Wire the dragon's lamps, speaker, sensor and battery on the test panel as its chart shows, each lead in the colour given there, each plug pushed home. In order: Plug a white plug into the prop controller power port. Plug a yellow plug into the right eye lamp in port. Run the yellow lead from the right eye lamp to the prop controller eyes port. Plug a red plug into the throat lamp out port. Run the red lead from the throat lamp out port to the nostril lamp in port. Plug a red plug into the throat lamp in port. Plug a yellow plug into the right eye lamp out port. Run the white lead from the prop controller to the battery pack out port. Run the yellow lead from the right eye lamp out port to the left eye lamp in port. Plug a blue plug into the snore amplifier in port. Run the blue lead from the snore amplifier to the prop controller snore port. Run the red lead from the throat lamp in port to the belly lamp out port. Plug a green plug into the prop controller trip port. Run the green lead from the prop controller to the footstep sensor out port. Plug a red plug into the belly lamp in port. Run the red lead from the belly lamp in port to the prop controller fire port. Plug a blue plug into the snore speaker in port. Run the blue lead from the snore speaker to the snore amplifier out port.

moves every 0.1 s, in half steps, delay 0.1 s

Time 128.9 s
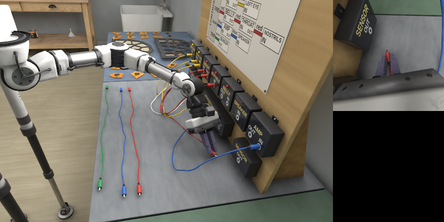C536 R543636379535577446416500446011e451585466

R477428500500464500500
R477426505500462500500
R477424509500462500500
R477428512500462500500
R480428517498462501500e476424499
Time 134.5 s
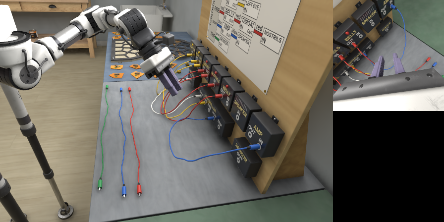C536 R510586391559576473458500409025e427557482

R423540439500540500500e499538510
R425544438500538500500e504538507
R426546440499538503500e508536502
R427546442499540503500
R428550443500540500500
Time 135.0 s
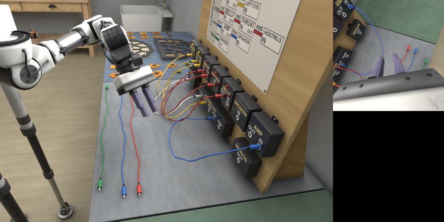C536 R488597375544577453427500431025e427566484

R430552442500538500500
R430554442500538500500e521536492
R431554444500538500500e526534484
R433558445500540500500e529538482
R436560445499540503500e532538480
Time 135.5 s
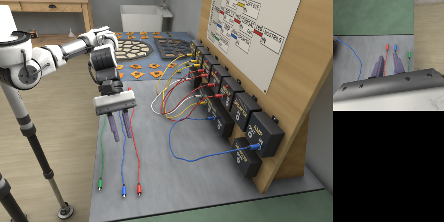C536 R470611360526577441408501460025e432576482

R438562449501538502500
R444560455500534500500
R453560461500532500500
R467548473500524500500
R482532485500516500500
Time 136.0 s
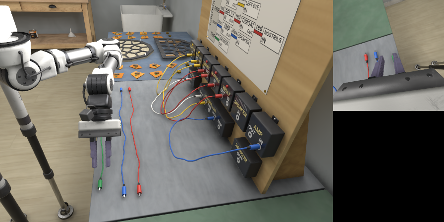C536 R456626349506577436400500491025e440586476

R492514495
hold
hold
R500518500
R498536501
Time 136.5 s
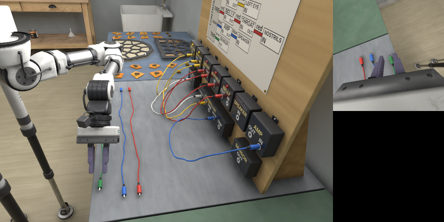C536 R455629347503577436400500495025e441589475

R497554502e493524500
R497558502e492522502
R498548501e494520501
R500530500e497516499
R500512500e499508498
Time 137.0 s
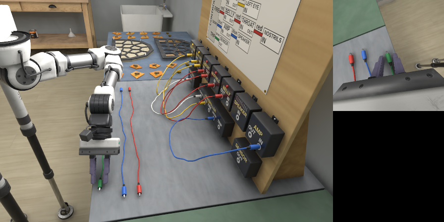C536 R454641348503576436400500495025e440595475

hold
hold
R501500502500500500475
hold
R500500500
hold
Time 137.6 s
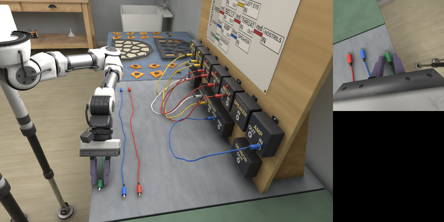C536 R454642348503576436400500495025e439596475

hold
hold
hold
hold
R501490502
R504478502500498500500
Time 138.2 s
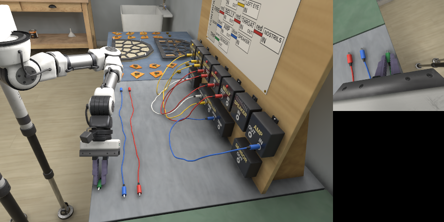C536 R454642348503576436400500495012e439596475

R515462505500490500500
R528450511500480500500
R546446521500470500500
R557450528500464500500
R565460537500462500500e483474515
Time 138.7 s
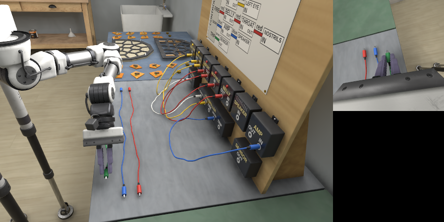C536 R461631351513577437402500479012e439591477

R568468543500460500500e482478516
R570476546500460500500e482484516
R570482546500460500500e486492511
R571490548500460500500e487492510
R570492549499462498500
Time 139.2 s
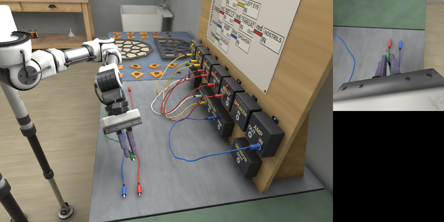C536 R479624362534577446415500447012e434587480

R569496552499462498500
R570498553500460500500
R569502552500460500500e500496500
R569504552502460499500
R569506552502462499500
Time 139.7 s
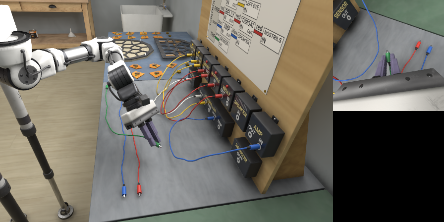C536 R497624375551576460438499421012e432587482

R569508552500462500500
R569510552500460500500e516502488
R567510553500460500500e518498487
R567510553500460500500e519500486
R567510553500462500500e522508482
